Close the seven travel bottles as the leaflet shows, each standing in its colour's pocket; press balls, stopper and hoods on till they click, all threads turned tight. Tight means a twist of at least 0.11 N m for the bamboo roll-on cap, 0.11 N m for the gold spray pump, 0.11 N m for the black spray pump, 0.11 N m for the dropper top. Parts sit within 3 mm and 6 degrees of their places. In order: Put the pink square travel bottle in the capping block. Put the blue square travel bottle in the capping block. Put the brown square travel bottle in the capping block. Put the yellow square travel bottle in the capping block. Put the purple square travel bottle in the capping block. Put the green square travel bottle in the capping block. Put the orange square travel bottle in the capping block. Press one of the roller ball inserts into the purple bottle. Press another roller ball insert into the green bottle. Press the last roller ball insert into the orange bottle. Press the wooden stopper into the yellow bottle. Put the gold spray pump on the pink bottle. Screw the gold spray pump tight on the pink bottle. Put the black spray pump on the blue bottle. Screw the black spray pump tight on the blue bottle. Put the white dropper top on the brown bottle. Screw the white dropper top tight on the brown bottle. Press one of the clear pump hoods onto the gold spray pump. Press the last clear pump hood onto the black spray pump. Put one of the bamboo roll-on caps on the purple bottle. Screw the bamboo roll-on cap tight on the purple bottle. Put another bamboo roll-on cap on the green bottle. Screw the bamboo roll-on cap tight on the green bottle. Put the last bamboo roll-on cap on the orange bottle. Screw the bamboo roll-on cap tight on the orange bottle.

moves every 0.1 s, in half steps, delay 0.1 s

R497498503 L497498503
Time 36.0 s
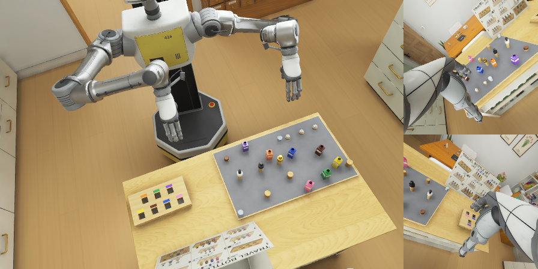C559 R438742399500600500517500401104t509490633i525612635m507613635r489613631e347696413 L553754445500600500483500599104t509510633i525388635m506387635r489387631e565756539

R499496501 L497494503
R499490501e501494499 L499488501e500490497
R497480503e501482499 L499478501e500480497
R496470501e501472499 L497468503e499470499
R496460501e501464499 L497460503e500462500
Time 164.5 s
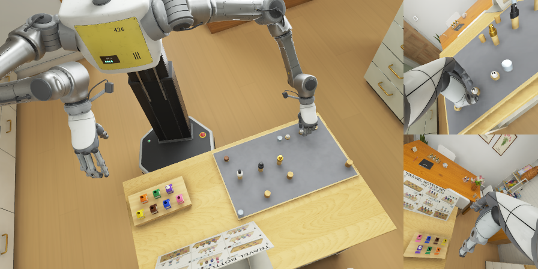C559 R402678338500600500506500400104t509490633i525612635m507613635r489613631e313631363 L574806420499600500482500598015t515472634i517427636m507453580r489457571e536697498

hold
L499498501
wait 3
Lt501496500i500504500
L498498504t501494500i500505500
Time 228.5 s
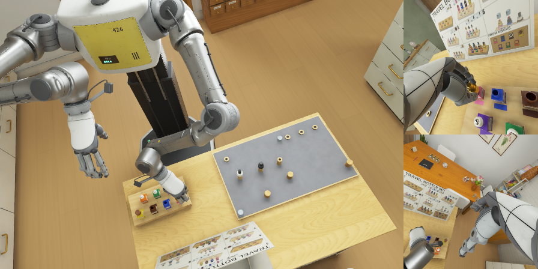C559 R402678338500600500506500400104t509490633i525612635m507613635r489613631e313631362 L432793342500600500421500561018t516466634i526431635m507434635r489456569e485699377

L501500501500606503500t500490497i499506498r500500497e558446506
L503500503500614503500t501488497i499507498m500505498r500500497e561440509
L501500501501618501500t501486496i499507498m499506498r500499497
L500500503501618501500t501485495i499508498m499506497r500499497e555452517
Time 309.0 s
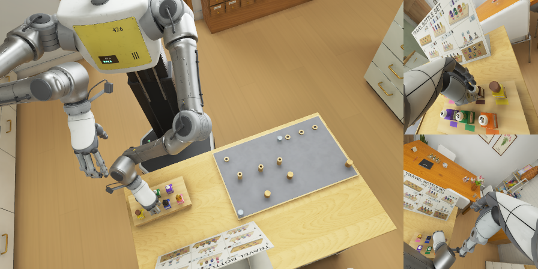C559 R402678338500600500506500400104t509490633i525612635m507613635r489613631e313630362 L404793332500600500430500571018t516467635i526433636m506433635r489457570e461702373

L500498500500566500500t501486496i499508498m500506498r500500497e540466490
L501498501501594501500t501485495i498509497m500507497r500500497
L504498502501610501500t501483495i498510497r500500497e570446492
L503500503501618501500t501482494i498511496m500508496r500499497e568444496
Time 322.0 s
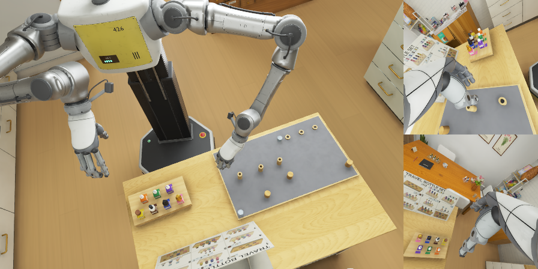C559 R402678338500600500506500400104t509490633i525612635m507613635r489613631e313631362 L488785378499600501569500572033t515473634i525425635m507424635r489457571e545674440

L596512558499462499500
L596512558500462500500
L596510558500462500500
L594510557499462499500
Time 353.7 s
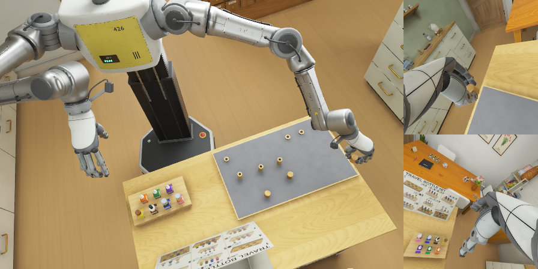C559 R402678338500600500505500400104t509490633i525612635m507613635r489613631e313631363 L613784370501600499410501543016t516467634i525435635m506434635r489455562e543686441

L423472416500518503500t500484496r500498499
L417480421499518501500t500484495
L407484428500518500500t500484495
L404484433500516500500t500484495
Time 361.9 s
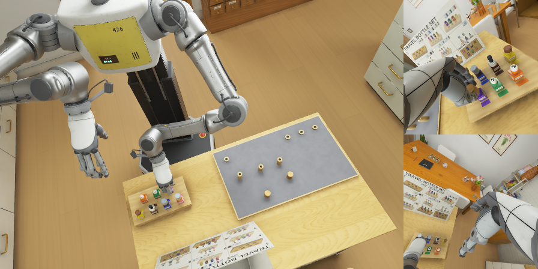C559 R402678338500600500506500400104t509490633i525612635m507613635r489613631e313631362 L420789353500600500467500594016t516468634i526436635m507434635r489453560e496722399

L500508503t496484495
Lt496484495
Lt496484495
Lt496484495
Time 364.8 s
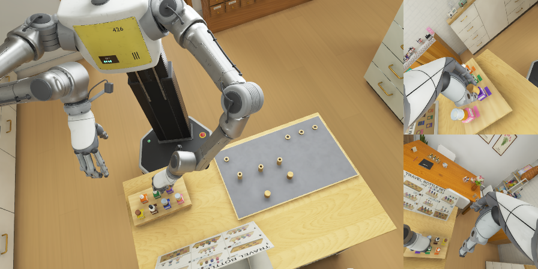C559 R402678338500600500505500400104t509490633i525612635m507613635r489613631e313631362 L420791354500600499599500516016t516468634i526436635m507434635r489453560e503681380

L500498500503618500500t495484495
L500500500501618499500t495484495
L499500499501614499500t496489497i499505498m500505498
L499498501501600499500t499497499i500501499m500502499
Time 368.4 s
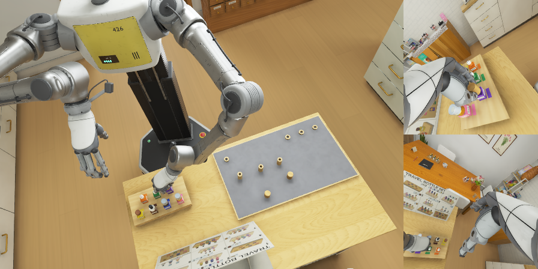C559 R402678338500600500506500400104t509490633i525612635m507613635r489613631e313630362 L420791354501600500593500538016t516466634i526433636m507436635r489455562e502680380

L503500503503618500500t501485496
L501500501503618500500t501484495r500499499
L499500501503618500500t501485495
L499500501501616499500t501488497i498508498m500503499
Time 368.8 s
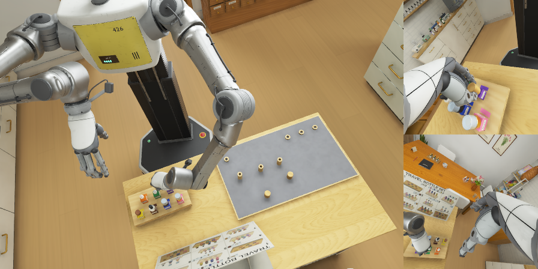C559 R402678338500600500505500400104t509490633i525612635m507613635r489613631e313630362 L420791354500600500590500456016t516466634i526433636m507436635r489454560e496684377

L499500501501600499500t500496499i499503499m500501499
L499500501500576497500t500501500i501500500m500499500
L500500503500518497500i500499500
L503500503500458497500i500499500m500499500
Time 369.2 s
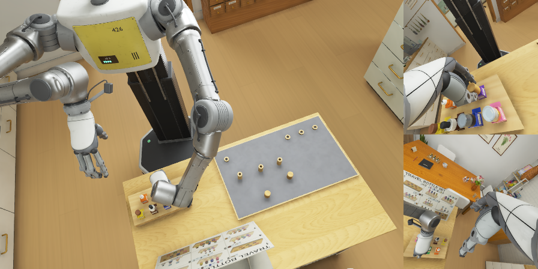C559 R402678338500600500506500400104t509490633i525612635m507613635r489613631e313630362 L419791354499600500547500412018t516468634i526432636m507435635r489454560e479685370

L503498503501414499500t500501500i500499500m500499500
L503498503500394500500t500503500i500497500m500497500
L503496503499384501500t499504500i500496500m500496500
L501496501499382501500
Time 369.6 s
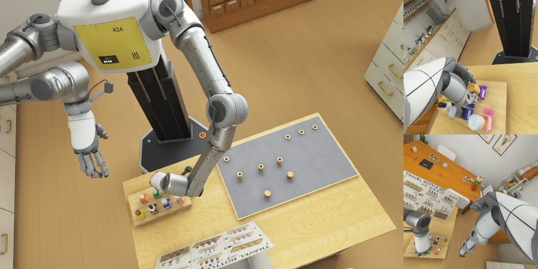C559 R402678338500600500506500400104t509490633i525612635m507613635r489613631e313630362 L420791354501600500589499455023t515470634i526429636m507433635r489454560e491685374

L499496501499382501500t500501500i500499500
L496496501497382503500t500498500
L496496501497382503500t500499500m500498500r500502505
L499496501497382503500m500497500r500503507
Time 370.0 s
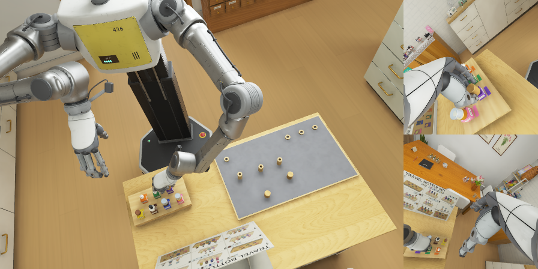C559 R402678338500600500505500400104t509490633i525612635m507613635r489613631e313630362 L420791354500600501593499536026t515471634i526427636m507430635r489454560e502681380

L500498503499382501500r500502507
L501500504499382499500
L501500504497382497500r500500502e459560495
L501498504497384497500t500499500i500504499r500500503
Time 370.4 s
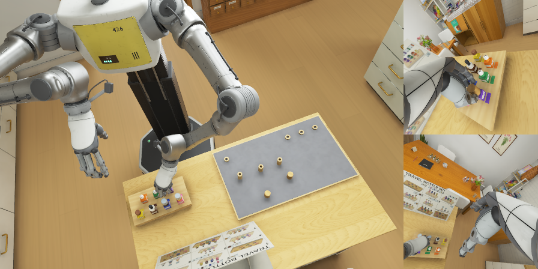C559 R402678338500600500506500400104t509490633i525612635m507613635r489613631e313630362 L420791354498600501535499594028t515471634i526427636m507428635r489457568e499683379

L498498504497398497500t501496500i500507499m500504500r500500503e448566497
L500500506499418496500
L498498504499452496500t501496500i500505500m500504500
Lt500501500i499500500m500504500
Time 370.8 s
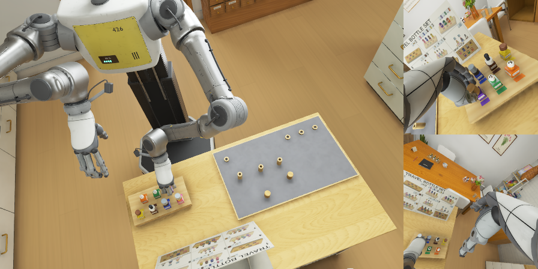C559 R402678338500600500506500400104t509490633i525612635m507613635r489613631e313630362 L420791354499600500471499596020t515468634i526433635m507431635r489457571e491696379

L499498501499496499500m500504501
Lt500499500i500501500m500499500
L500498503500504500500t501492498i500504499m500500499r500500499
L500498503500530500500t501488497i499506498m500502498r500500497e511476495
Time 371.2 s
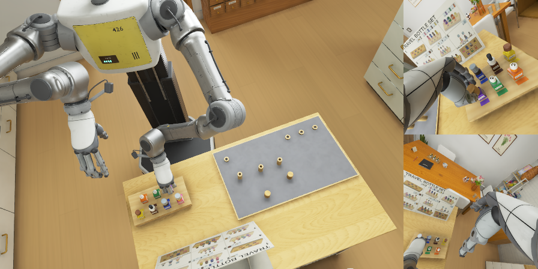C559 R402678338500600500506500400104t509490633i525612635m507613635r489613631e313630362 L420791354499600500467500595020t515469634i526433636m507433635r489457571e489698379

L499500501500560500500t501489497m500504498
L500500500500590500500t501489497i499507498m500505498r500500497e540438496
L500498500500608500500t501487497i499508498r500500497
L501498501500616500500t501486496m499505498r500500497e544434503
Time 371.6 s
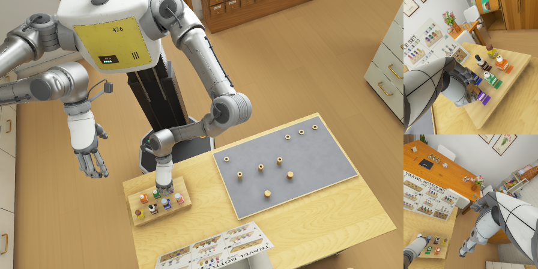C559 R402678338500600500506500400104t509490633i525612635m507613635r489613631e313630362 L420791354500600500514500599017t516467634i526434635m507433634r489457568e494691378

L501498501501618501500t501484495i498509497m499506498r500500497
L501498501501620501500t501484495r500499497
L503500503501618501500t501485496r500499497
L503500503503618500500t501485496r500499497
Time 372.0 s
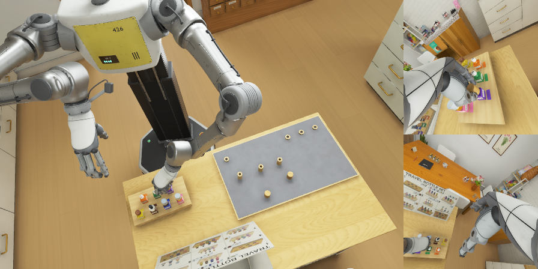C559 R402678338500600500506500400104t509490633i525612635m507613635r489613631e313631362 L419791354501600499583500556016t516466634i525434635m506434634r489456563e501680379

L504500502503618500500t501485496r500499498
L501500501503618500500t501484495e466540490
L501500501503616500500t501484495r500498499
L499500501503618500500t501484495
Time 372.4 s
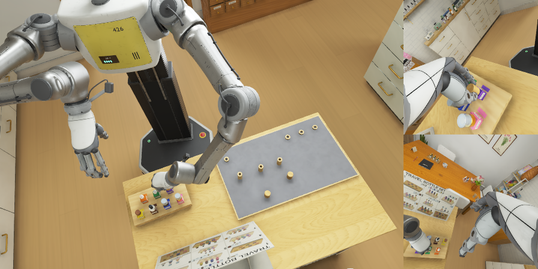C559 R402678338500600500505500400104t509490633i525612635m507613635r489613631e313631362 L420791354500600499597500476016t516467634i525434635m506434634r489455561e500684379

L499500501501616499500t500488497i499507498m500504499
L499500501501602499500t500496499i500502499m500501499r500501500
L499498501501576499500t500501500i500499500m500499500r500501501
L499498501500518497500
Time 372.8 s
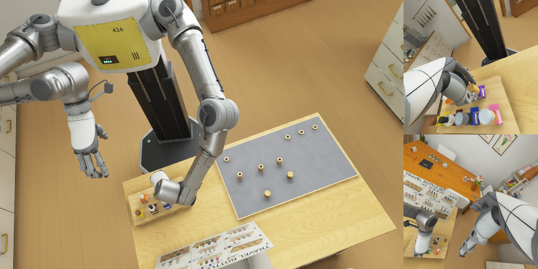C559 R402678338500600500506500400104t509490633i525612635m507613635r489613631e313630362 L420791354499600500554500416018t516467634i526433635m506433634r489454560e484687372

L500498503500460497500t500501500m500499500
L503500503501414499500i500499500m500499500
L503498503500392500500t500502500i500497500m500497500e587498537
L503498503500384500500t500503500i500497500
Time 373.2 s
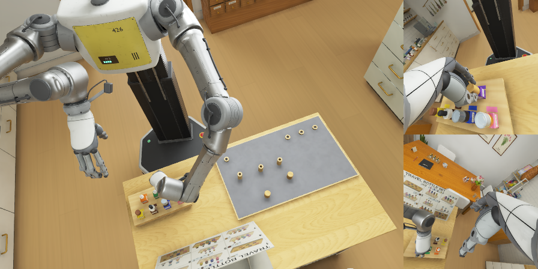C559 R402678338500600500506500400104t509490633i525612635m507613635r489613631e313630362 L420791354501600500579500438021t515469634i526431635m506432635r489454561e487687373

L500496503499384501500
L499498501497382503500t500501500i500498500m500498500r500502504
L497496503497380503500r500501506
L497496503497382503500m501498501r500501506
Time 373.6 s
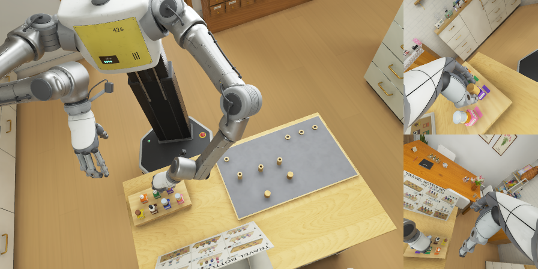C559 R402678338500600500505500400104t509490633i525612635m507613635r489613631e313631362 L420791354501600501599499516027t515472634i525428635m506429635r489456564e502683380

L497496503499382501500r500501505
L499498501499382501500r500501504
L500500503499382499500
L503500506497382497500e461554493
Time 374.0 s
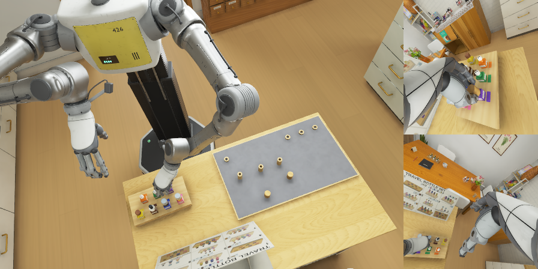C559 R402678338500600500506500400104t509490633i525612635m507613635r489613631e313631362 L419791353498600501553500585028t515472634i525428635m507427636r489457570e499680377

L501498507499386496500t500499500i500501500m500502500
L500498506499400496500t501495500i500505500m500506500e448564497
L498500504499418496500
L498500504497452497500t501496500i500505500m500506500
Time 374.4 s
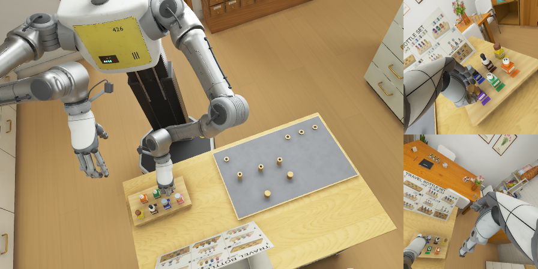C559 R402678338500600500506500400104t509490633i525612635m507613635r489613631e313630362 L420791354499600501481499598022t515469634i526431635m507431636r489457571e492691377

Lt500501500m500506500
L500498503499496499500t500497499i500501499m500502499
Lt501489497i499503498m499504497r500500498
L499500501t501486496i499504498r500500497
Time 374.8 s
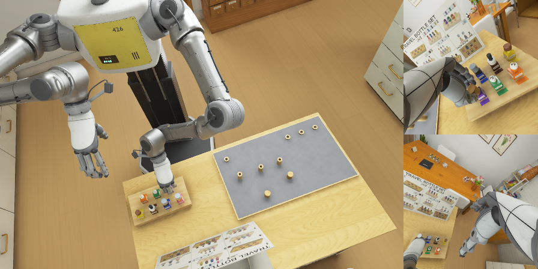C559 R402678338500600500506500400104t509490633i525612635m507613635r489613631e313630362 L420791354499600500467500594020t515469634i526433635m507434636r489457571e488696378

L499498501500504500500t501488497i499505499m500504498r500500497e495492494
L499498501500528500500t501489498i499506499r500500497e507476493
L499498501500558500500t500490498r500500497
L500500500500586500500t500489497i499507498m500505498r500500497e540444498
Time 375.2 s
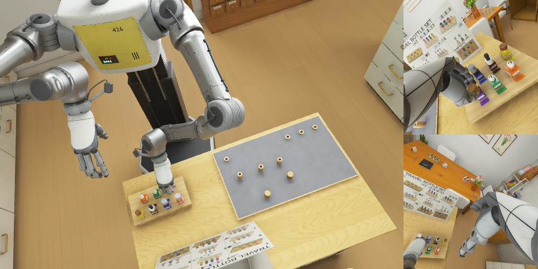C559 R402678338500600500506500400104t509490633i525612635m507613635r489613631e313630362 L420791354500600500479500598017t516467634i526432635m507434635r489457567e489694377

L500500500500606500500t501487496i499508498m499506498r500499497
L500500503500616500500t501486495i499509497r500499497e542440504
L500500503501618501500t501485495m500507497r500499497
L500500503501618501500t501486496i498509497r500499498
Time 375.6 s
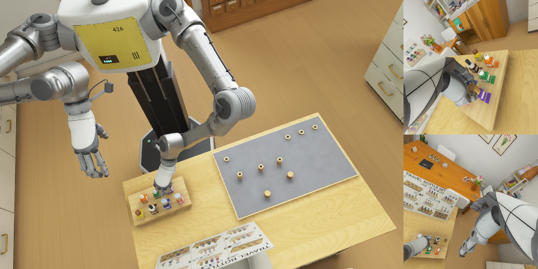C559 R402678338500600500506500400104t509490633i525612635m507613635r489613631e313630362 L419791354501600499551500586016t516466633i526433635m506435635r489456563e496683377

L501500504501620501500t501485496
L504502504503618500500t501485496r500498499
L504502502503618500500t501485496m500506498
L503502500503618500500t501485496
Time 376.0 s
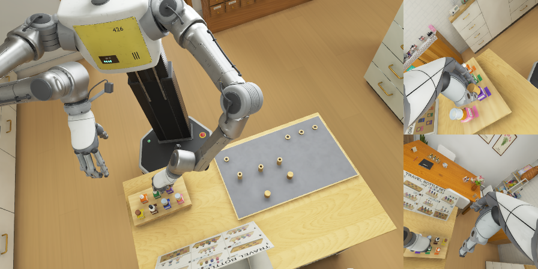C559 R402678338500600500505500400104t509490633i525612635m507613635r489613631e313630362 L420791354501600499598499520016t516467634i526433635m507435635r489454561e502681380

L501502501503618500500t501484495
L499502501503618500500t500485495
L497500503501616499500t500488496i499507498m500505498
L497500503501602499500t500495499i500503499m500502499
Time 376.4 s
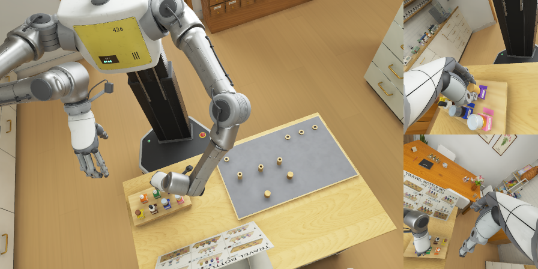C559 R402678338500600500505500400104t509490633i525612635m507613635r489613631e313630362 L420791354499600500580500440017t516467634i526433635m507435635r489453560e493687376

L500500503501582499500t500500501i500499500m500499500
L500500503501526499500t500501500
L500500503500464497500i500499500m500499500
L503500503500416497500t500500499i500499500m500499500
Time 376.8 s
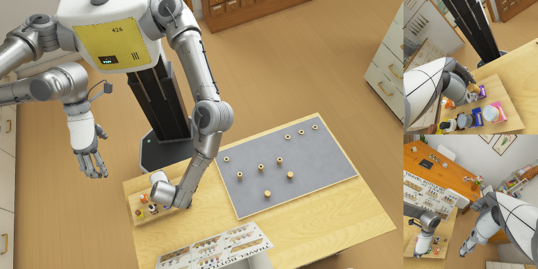C559 R401678338500600500506500400104t509490633i525612635m507613635r489613631e313630362 L419792354500600500552500415020t515469634i526431635m507433635r489453560e480688371

L503500503500394500500t500502500i500497500m500497500
L503498503500384503500t500503500
L500496503499382501500
L499496501499382501500t500501500m500497500r500502503
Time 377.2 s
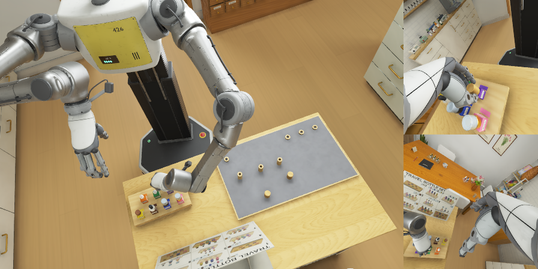C559 R402678338500600500506500400104t509490633i525612635m507613635r489613631e313630362 L420792354501600501596499473025t515471634i526429635m507431635r489453560e496687378

L496496501499382501500r500501505
L494496503497382503500i500499500r500501506
L496496501497384503500m500499500r500501506
L499496501497382503500r500502505e478516491
